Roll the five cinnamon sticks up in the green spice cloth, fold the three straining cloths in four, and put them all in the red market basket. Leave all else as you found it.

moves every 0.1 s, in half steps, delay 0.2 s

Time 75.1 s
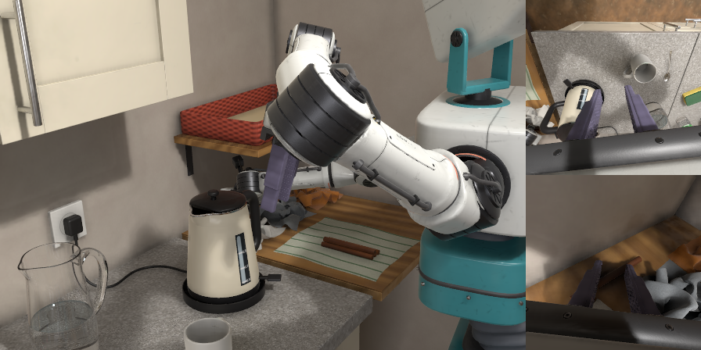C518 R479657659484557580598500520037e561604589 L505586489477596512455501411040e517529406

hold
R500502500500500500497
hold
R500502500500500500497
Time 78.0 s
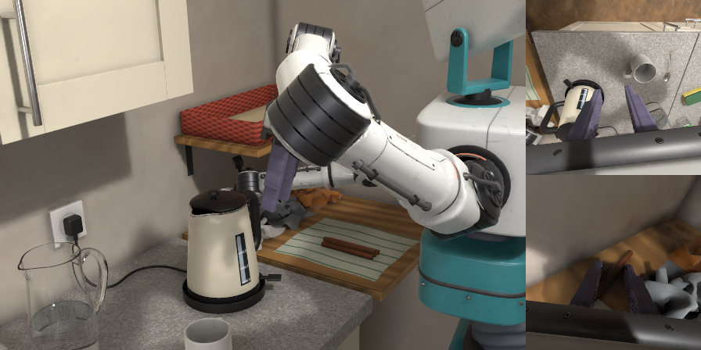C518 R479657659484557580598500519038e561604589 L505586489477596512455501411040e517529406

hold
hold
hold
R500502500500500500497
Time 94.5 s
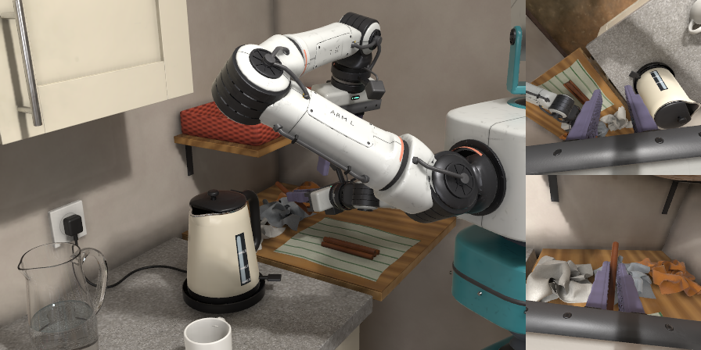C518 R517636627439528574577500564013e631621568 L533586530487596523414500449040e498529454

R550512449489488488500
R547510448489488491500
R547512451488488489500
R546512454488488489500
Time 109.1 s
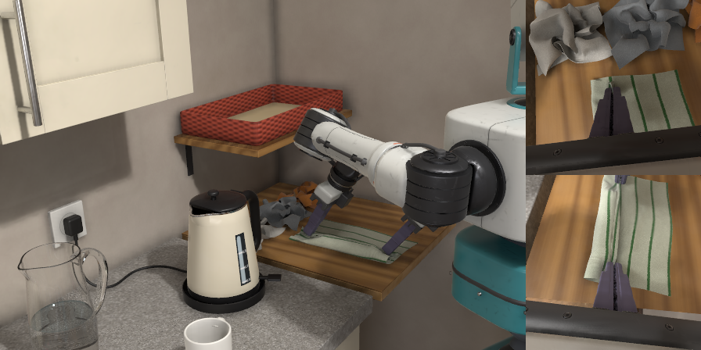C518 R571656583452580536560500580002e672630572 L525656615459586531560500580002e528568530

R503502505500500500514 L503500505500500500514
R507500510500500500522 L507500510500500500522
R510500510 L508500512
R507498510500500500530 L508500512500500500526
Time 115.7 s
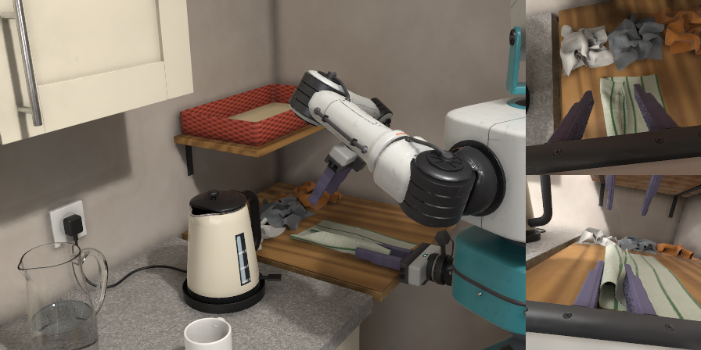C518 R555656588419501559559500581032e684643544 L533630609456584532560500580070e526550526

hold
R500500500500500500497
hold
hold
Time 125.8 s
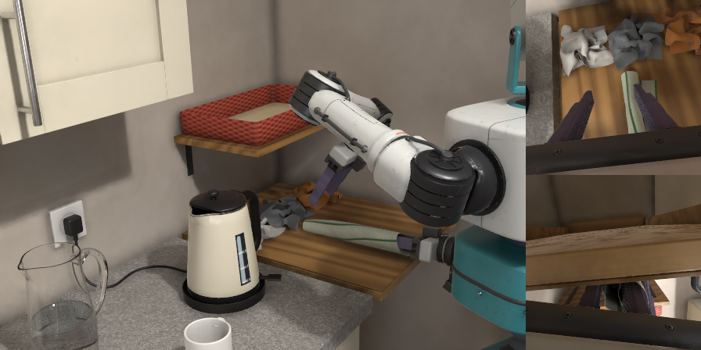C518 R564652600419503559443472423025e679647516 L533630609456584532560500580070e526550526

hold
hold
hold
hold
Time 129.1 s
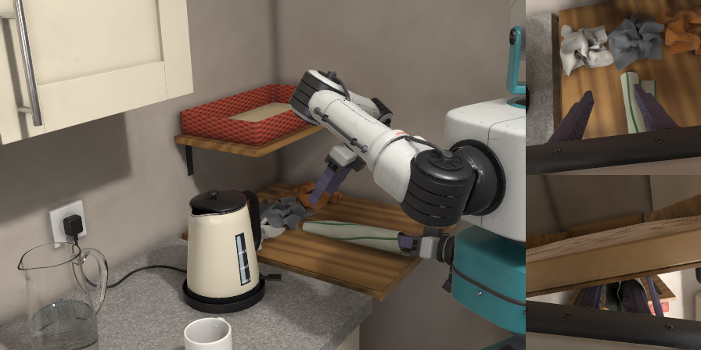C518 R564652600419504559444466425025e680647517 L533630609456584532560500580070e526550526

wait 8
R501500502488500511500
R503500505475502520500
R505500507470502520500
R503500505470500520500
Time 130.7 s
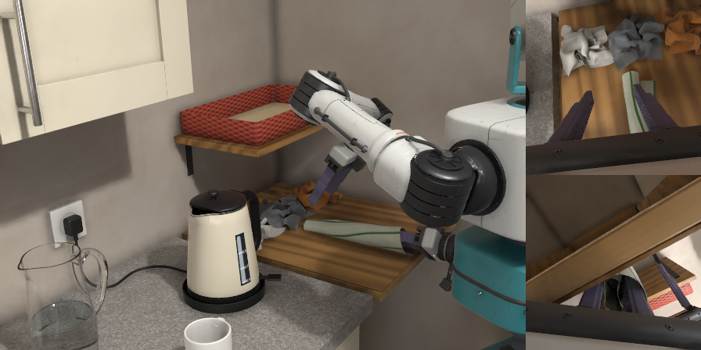C518 R565652601419504558452437438025e681647518 L533630609456584532560500580070e526550526

R505500507469502519500
R503500505469502519500
R503500505469502519500
R503500505469502519500
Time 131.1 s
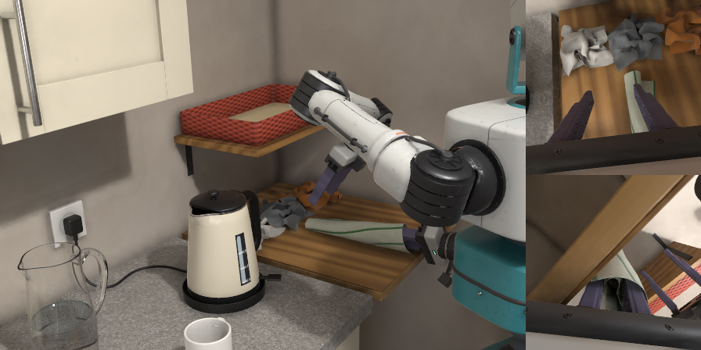C518 R566652603419506559464416458025e681647518 L533630609456584532560500580070e526550526

R503500505468502517500
R503498505468504517500
R502500503469504519500
R502500503469504519500
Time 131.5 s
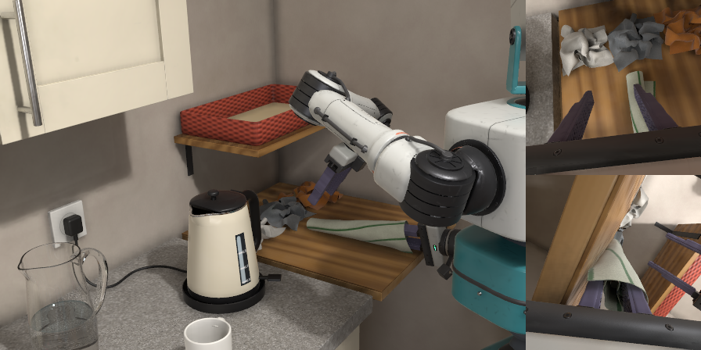C518 R567652604419508558474406478025e680647517 L533630609456584532560500580070e526550526

R503500505469504519500
R502500503469504519500
R502500503470504520500
R502500503471504522500
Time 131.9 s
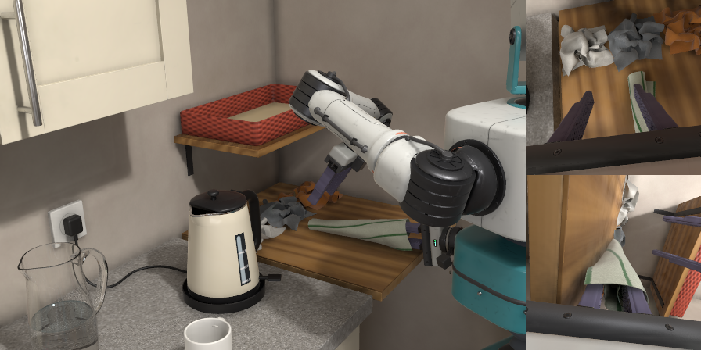C518 R568652605420511558490401505025e678647515 L533630609456584532560500580070e526550526

R502500503471504522500
R503498505471504522500
R503498505473504524500
R502500503473504524500
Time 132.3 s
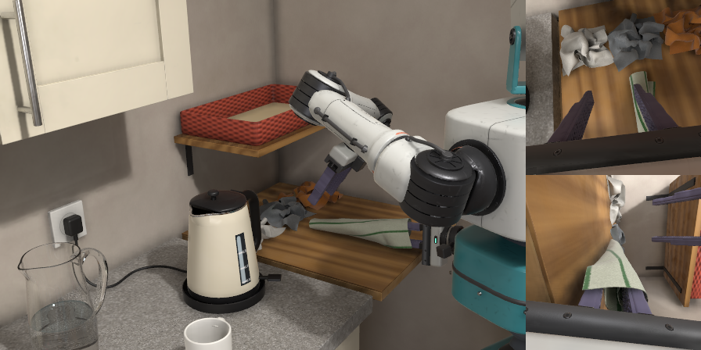C518 R568652605420511558506404527025e676647513 L533630609456584532560500580070e526550526

R504502502473504521500
R504500502471504522500
R503500505473504524500
R503502505473502524500
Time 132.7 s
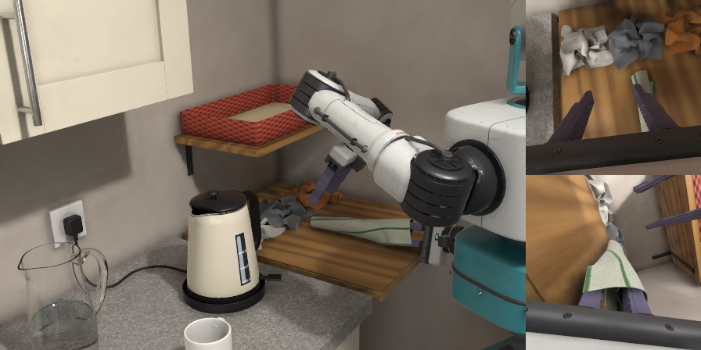C518 R569652606420510559521413544025e675647512 L533630609456584532560500580070e526550526

R503502505473502524500
R502502503473504524500
R502504503475504524500
R503504505475502524500
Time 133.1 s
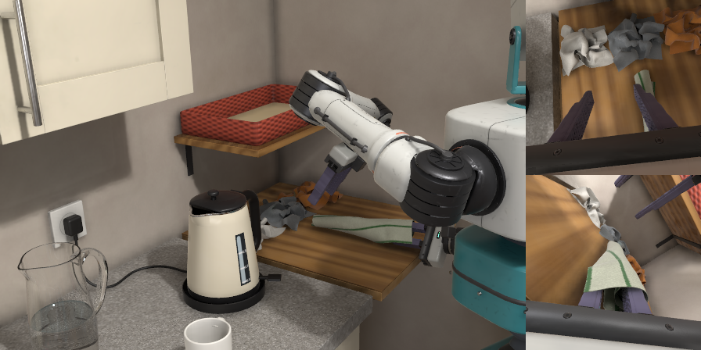C518 R570653607419508559539432562025e675647513 L533630609456584532560500580070e526550526

R503504505474502525500
R502504503474502525500
R502504503474500525500
R502502503473500524500
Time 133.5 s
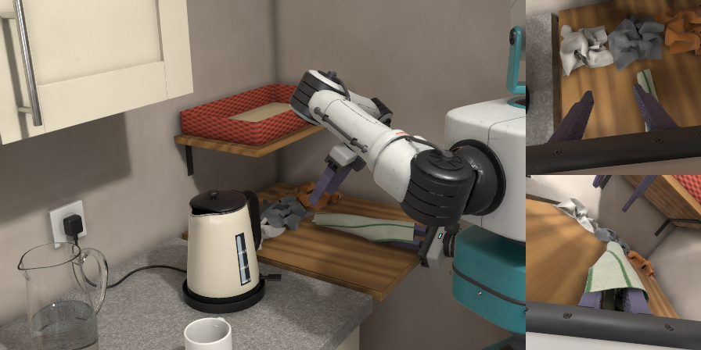C518 R570654608419504559551454573025e678647516 L533630609456584532560500580070e526550526

R503506505473500524500e545486569
R502506503473500524500e546482578
R506504505471500522500
R502502503473500521500
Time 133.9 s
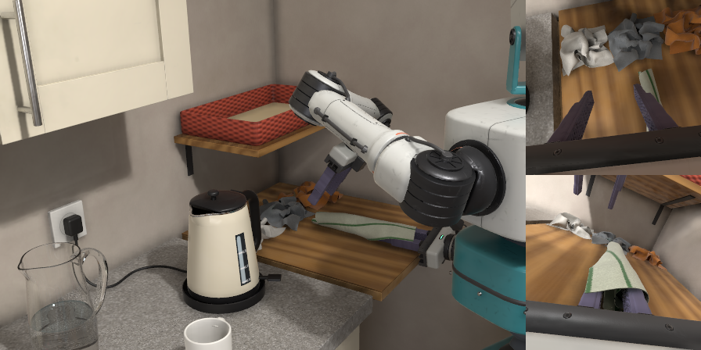C518 R571655609419501559558480579025e688645528 L533630609456584532560500580070e526550526

R500500500485500513500
R501500502
hold
hold
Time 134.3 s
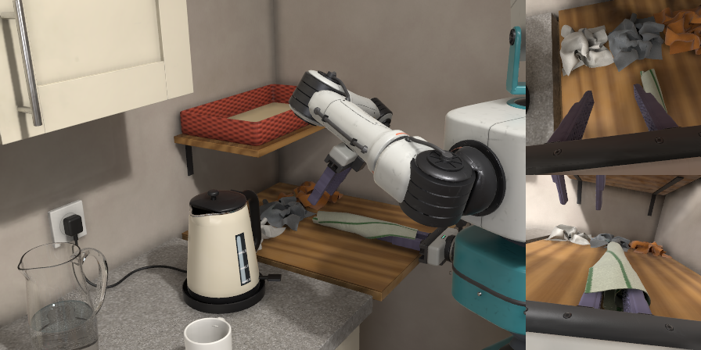C518 R571655609419500559559500581025e692643536 L533630609456584532560500580070e526550526

hold
hold
hold
hold
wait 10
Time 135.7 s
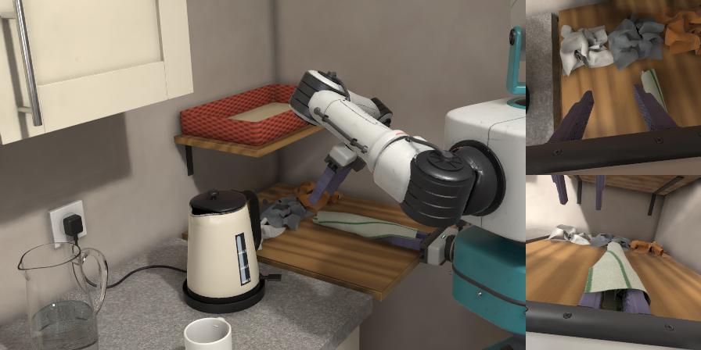C518 R571655610419501559559500581025e692643536 L533630609456584532560500580070e526550526

hold
hold
hold
hold
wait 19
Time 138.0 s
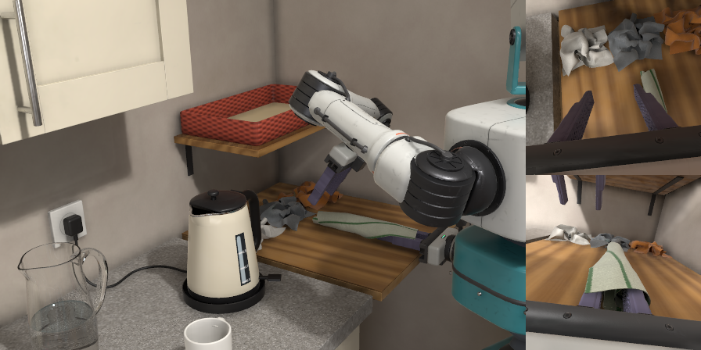C518 R571655610419501559559500581025e692643536 L533630609456584532560500580070e526550526

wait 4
L531510513502500503500
L560522524505500507500
L571528526506500508500
L565528524507500510500
L556528522508500509500
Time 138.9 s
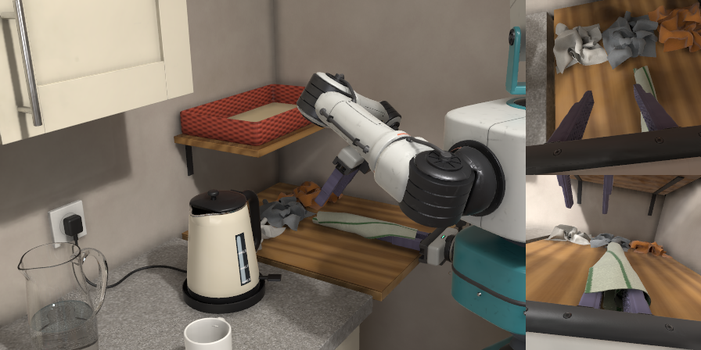C518 R571655610419501559559500581025e692643536 L539632612455582534560500580070e531552530

L551528521507500507503
L545530520506500508500
L538532517506500508500e542548515
Re501498504 L522538511e518556509
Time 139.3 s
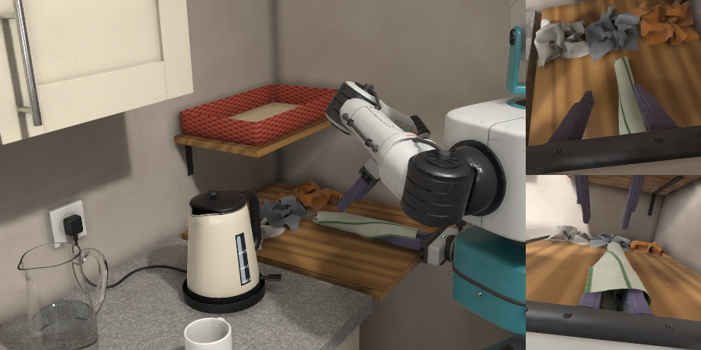C518 R571655610419501559559500581025e692643536 L552639617449577537559500580070e545558536

L505544507e502552503
L498544504e503542501
L499542503e503538501
L499524503e503522501
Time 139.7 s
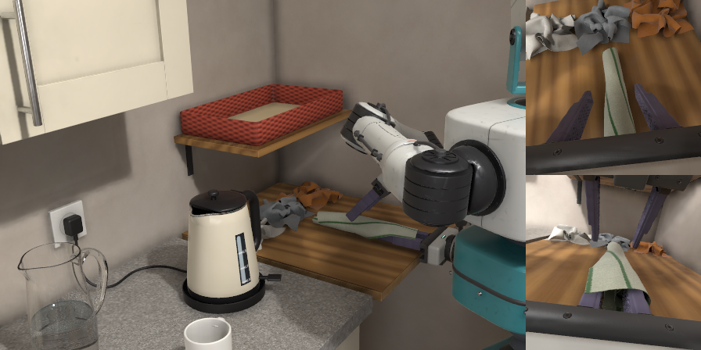C518 R571655610419501559559500581025e692643536 L557647619446575539559500581073e551569538

Le500508500
L500500500
hold
hold
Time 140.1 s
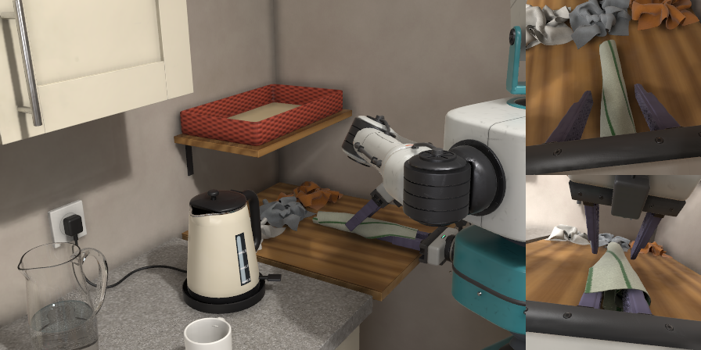C518 R571655609419501559559500581025e692643536 L557652620446575539559500581073e551574538

hold
hold
hold
hold
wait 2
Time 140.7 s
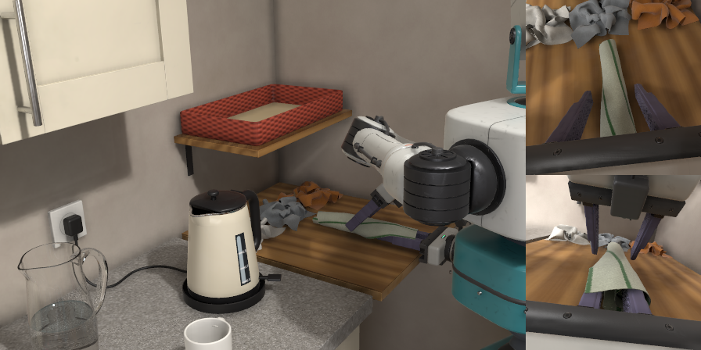C518 R571655610419501559559500581025e692643537 L557653620446575539559500580073e551574538

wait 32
L501514502
L502528503e506528498
L501526502e504528499
L500514500e499522498
L501504502e499510498
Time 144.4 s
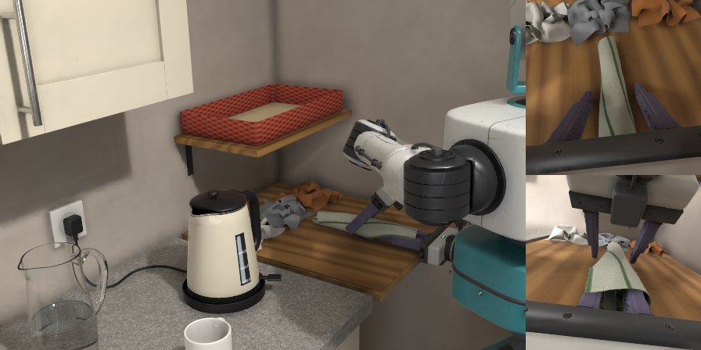C518 R571655610419501559559500581025e692643536 L558656620446575539559500581073e552577538

hold
hold
L500500500501500502497
L500500500501500502496
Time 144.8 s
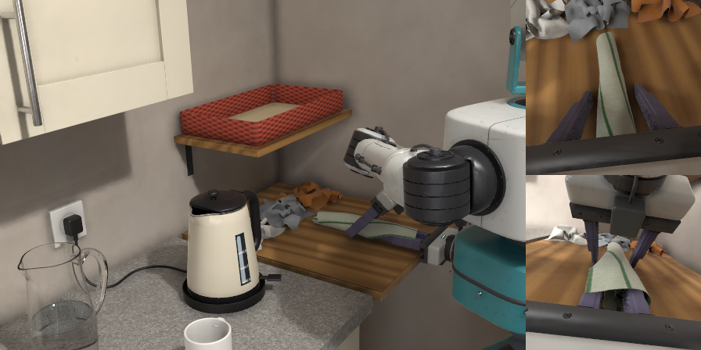C518 R571655610419501559559500581025e692643536 L558658620446575539559500581073e552580538

L500500500500500500500
hold
L500500500500500500497
hold
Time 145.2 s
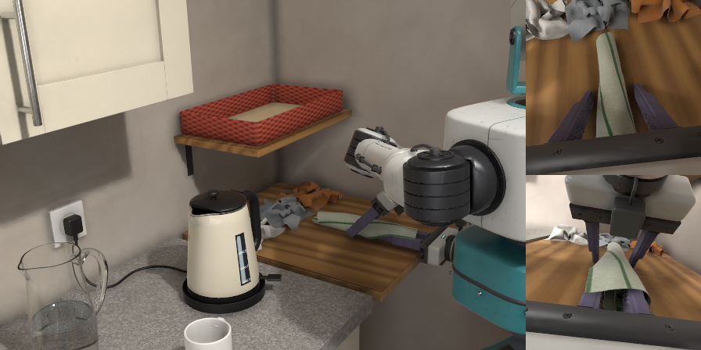C518 R571655610419501559559500581025e692643536 L558658620446574540559500580069e552580538

L500500500500500500497
hold
L500500500500500500497
hold
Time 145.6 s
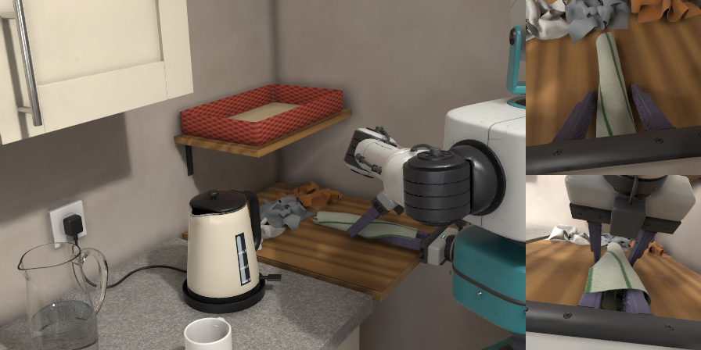C518 R571655610419501559559500581025e692643536 L558658620446574540559500581063e552580538

L500500500500500500497
hold
L500500500500500500497
hold
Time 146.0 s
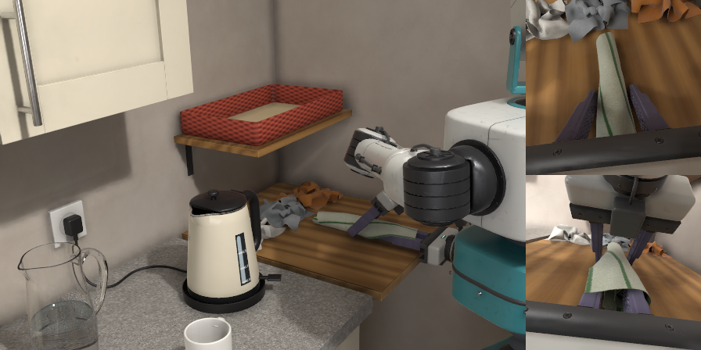C518 R571655610419501559559500581025e692643536 L558658620446574540559500581057e552580538

L500500500500500500497
hold
L500500500500500500497
hold
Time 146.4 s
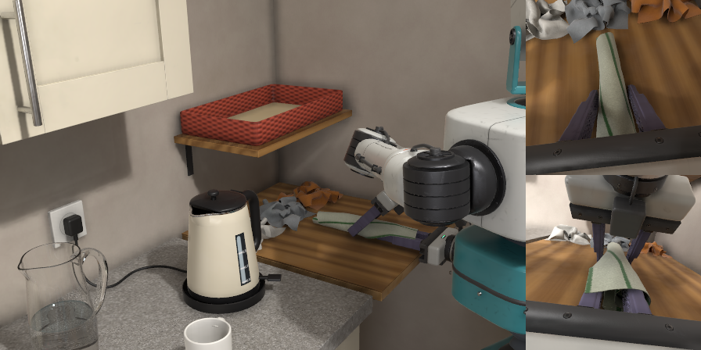C518 R571655610419501559559500581025e692643536 L558658620446574540559500581051e552580538

L500500500500500500497
hold
hold
hold
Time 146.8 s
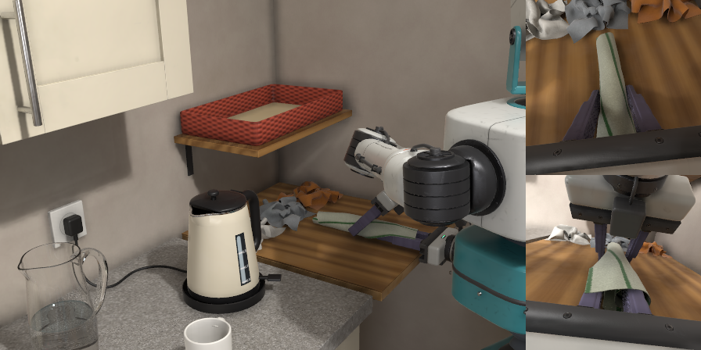C518 R571655610419501559559500581025e692643536 L558658620446574540559500581045e552580538

L500500500500500500497
L500500500500500500496
L500500500500500500497
hold
L500500500500500500497
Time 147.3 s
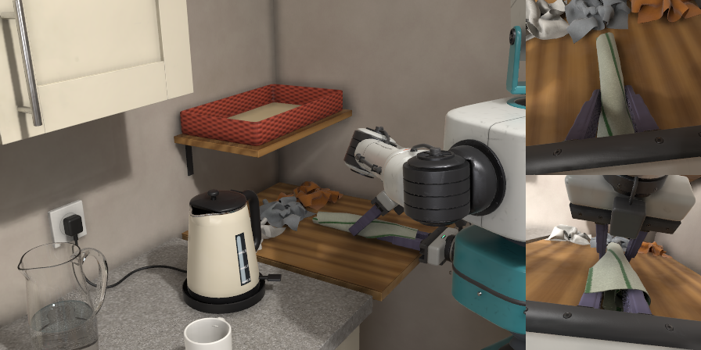C518 R571655610419501559559500581025e692643536 L558658620446574540559500581041e552580538

hold
L500500500500500500497
hold
L500500500500500500497
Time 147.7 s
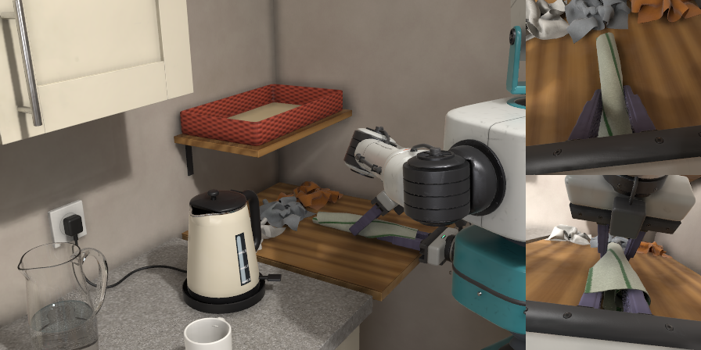C518 R571655610419501559559500581025e692643536 L558658620446574540559500581036e552580538

hold
L500500500500500500497
hold
L500500500500500500497
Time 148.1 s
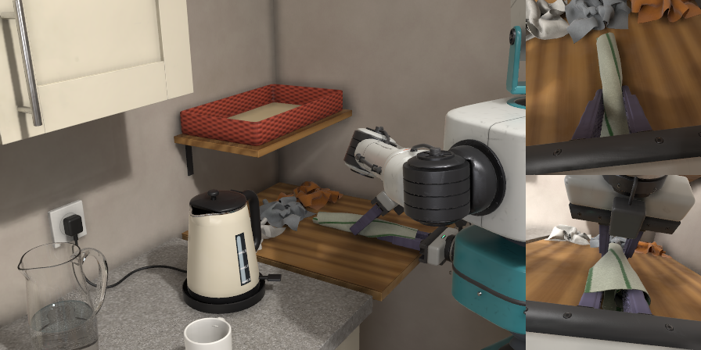C518 R571655610419500559559500581025e692643536 L558658620446574540559500581030e552580538

hold
hold
hold
hold
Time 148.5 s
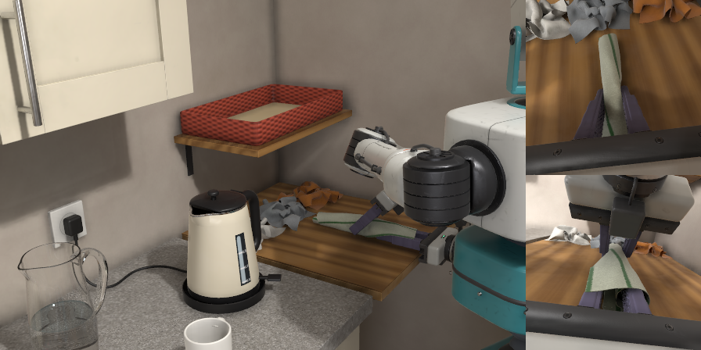C518 R571655609419500559559499581024e692643536 L557657620446574539559500581027e552580538

hold
hold
hold
hold
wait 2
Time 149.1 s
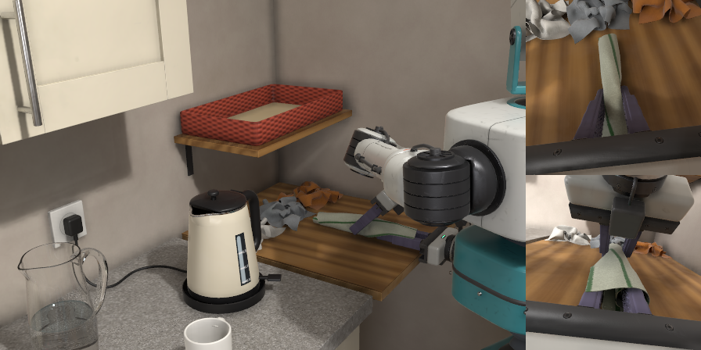C518 R571655609419500559559500581024e692643536 L557657620446574539559500581027e552580538

hold
hold
hold
hold
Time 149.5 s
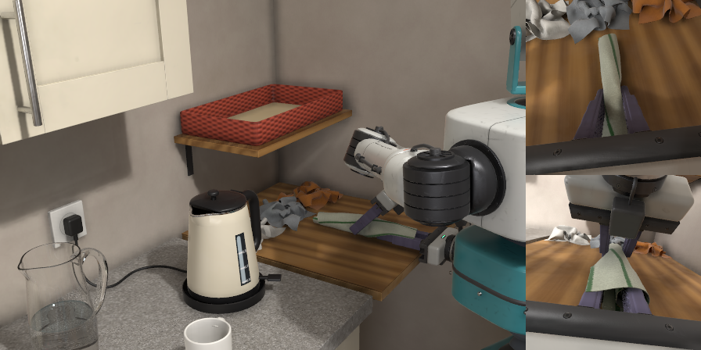C518 R571655610419500559559500581024e692643536 L557657620446574539559500581027e552580538

hold
hold
hold
hold
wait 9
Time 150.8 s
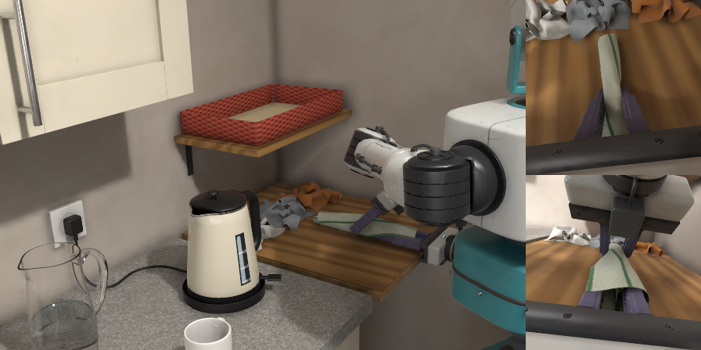C518 R571655610419500559559500581024e692643536 L557658620446574539559500581027e552580538

hold
hold
hold
hold
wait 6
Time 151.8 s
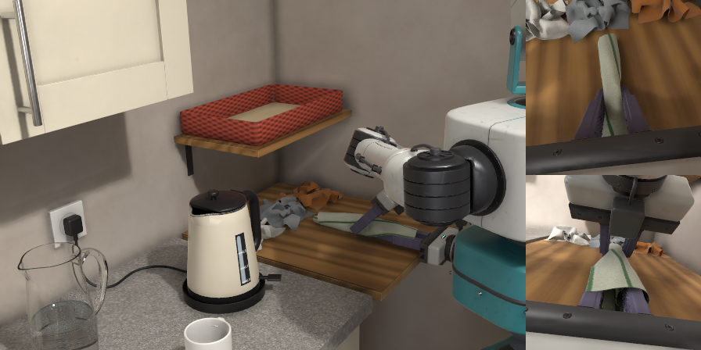C518 R571655610419500559559500581024e692643536 L558657620446574540559500581027e552580538

hold
hold
hold
hold
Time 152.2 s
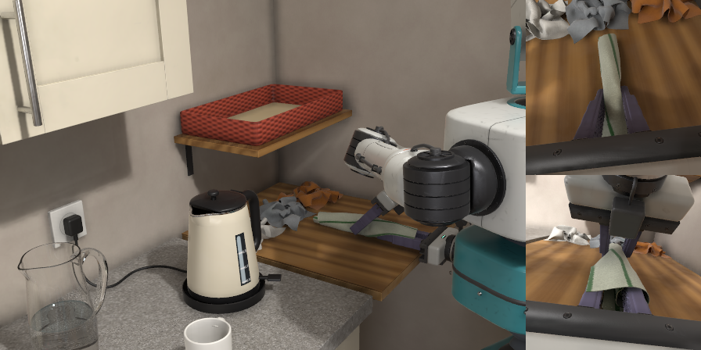C518 R571655610419500559559500581024e692643536 L558658620446574540559500581027e552580538

hold
hold
hold
hold
hold
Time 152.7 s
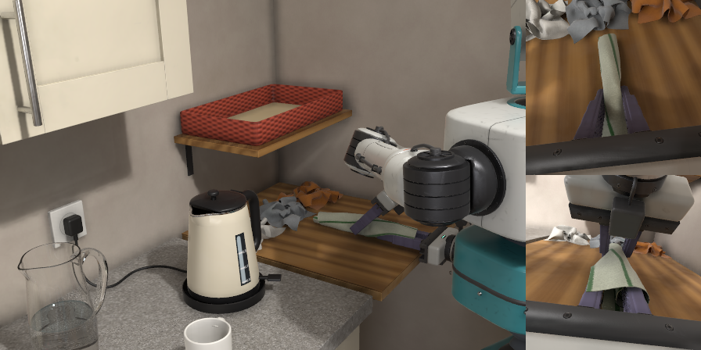C518 R571655610419500559559500581024e692643536 L558658620446574540559500581027e552580538

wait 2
R497502499498500501510
R497502499498500501507
R499502498499498498500
hold
R499498503500500500500
hold
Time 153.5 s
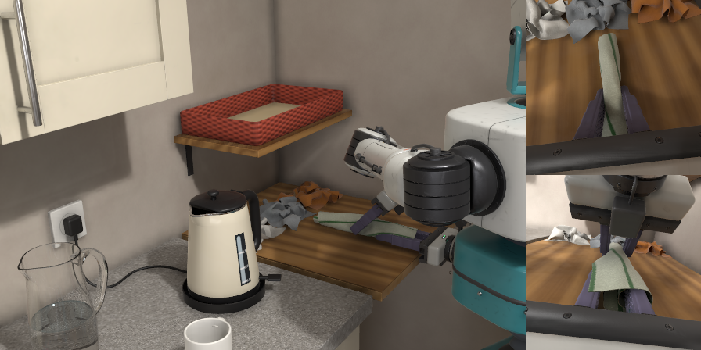C518 R571656609419501559559500581034e692643536 L558658620446574540559500581027e552580538

hold
R500500500
hold
hold
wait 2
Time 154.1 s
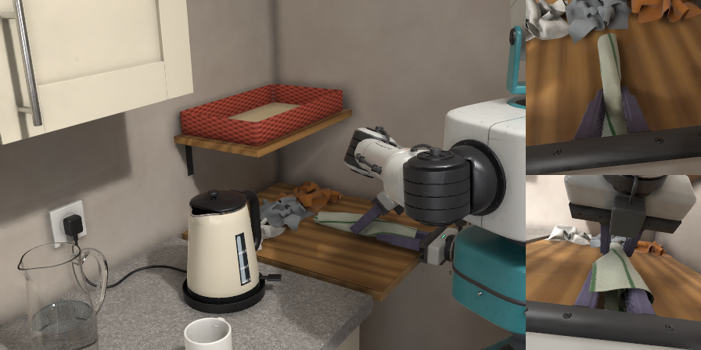C518 R571655609419501559559500581031e692643536 L558658620446574540559500581027e552580538

hold
hold
hold
hold
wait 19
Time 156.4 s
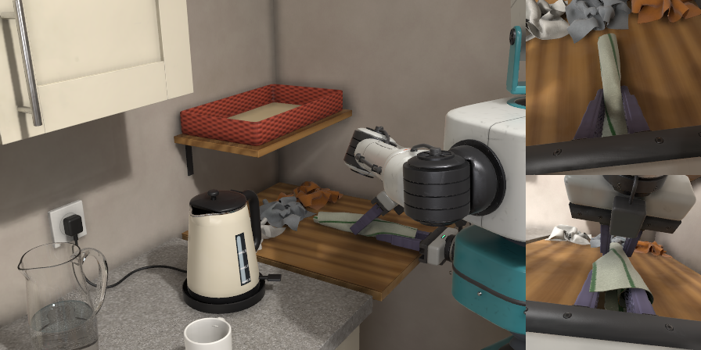C518 R571655609419501559559500581031e692643536 L558658620446574540559500581027e552580538

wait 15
R503500498
R508500494
R515500490
R518500488
R520498484
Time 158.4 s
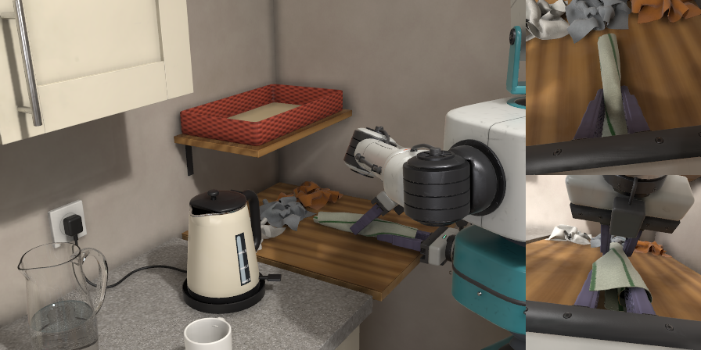C518 R572655609419501559559500581031e693643535 L558658620446574540559500581027e552580538

R524500481
R525500483
R526502482
R526498482
